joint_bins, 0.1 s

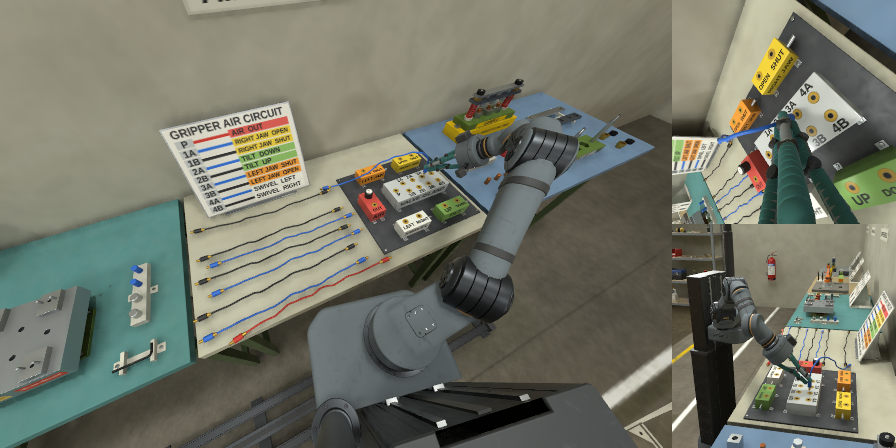R joints 76 -33 49 71 30 68 -91, 605 -360 121, 56 35 -75, 16 -94 -32, 11. Torso joints 742. Base. Head -13 55. Camera 10 153 715, 56 -13 -82, -22 -98 0

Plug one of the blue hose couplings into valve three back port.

128 128 128 129 128 127 128 0 128 128 128 128 128 128
